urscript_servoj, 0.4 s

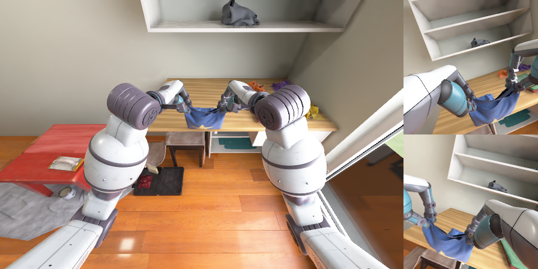R joints 56 19 -15 137 19 -87 37, 678 -84 1042, 41 35 -84, 90 0 44, 0, tips 21 47 154, 32 63 155, 7 62 154. L joints 59 20 -21 136 16 -88 42, 680 57 1042, 41 -34 -85, -90 -1 -43, 0, tips 21 -44 154, 29 -63 155, 5 -60 154. Torso joints 399. Base. Head 0 46. Camera 229 0 1351, 69 0 -72, 0 -100 0
servoj([0.9769, 0.3346, -0.2661, 2.3824, 0.3375, -1.5216, 0.6500]) # right
rq_move(255) # right
set_thumb([0.021, 0.047, 0.154]) # right
set_index([0.032, 0.063, 0.155]) # right
set_middle([0.007, 0.062, 0.154]) # right
servoj([1.0270, 0.3517, -0.3667, 2.3714, 0.2877, -1.5358, 0.7307]) # left
rq_move(255) # left
set_thumb([0.021, -0.044, 0.154]) # left
set_index([0.029, -0.063, 0.155]) # left
set_middle([0.005, -0.060, 0.154]) # left
set_torso([0.399])
set_base([0.000, 0.000, 0.0000])
set_head([-0.0005, 0.8042])

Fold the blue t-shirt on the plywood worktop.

servoj([1.0827, 0.3199, -0.2588, 2.3529, 0.4096, -1.6625, 0.6694]) # right
set_thumb([0.025, 0.080, 0.140]) # right
set_index([0.028, 0.041, 0.145]) # right
set_middle([0.007, 0.054, 0.149]) # right
servoj([1.1215, 0.3246, -0.3491, 2.3447, 0.3618, -1.6693, 0.7448]) # left
set_thumb([0.025, -0.076, 0.141]) # left
set_index([0.029, -0.041, 0.145]) # left
set_middle([0.007, -0.051, 0.149]) # left
set_head([0.0008, 0.8040])
